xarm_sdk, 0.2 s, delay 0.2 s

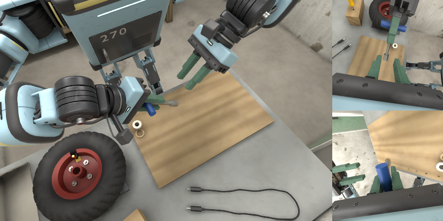R 425 -50 192, 0 75 -66, 0 -66 -75, 17. L 426 38 234, 0 -67 -74, -100 0 0, 30. Base. Camera 675 -144 620, -44 21 -87, 48 87 -3
right.set_servo_cartesian([425.5, -49.6, 192.4, -131.5, 0.0, 0.2])
right.set_gripper_position(132)
left.set_servo_cartesian([426.3, 38.2, 233.6, -180.0, -42.4, -89.8])
left.set_gripper_position(231)
base.move(0.0, 0.0, 0.0)

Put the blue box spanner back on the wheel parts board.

right.set_servo_cartesian([425.7, -49.5, 191.9, -131.5, 0.0, 0.2])
right.set_gripper_position(4)
left.set_servo_cartesian([426.1, 20.8, 215.3, -180.0, -42.4, -89.8])
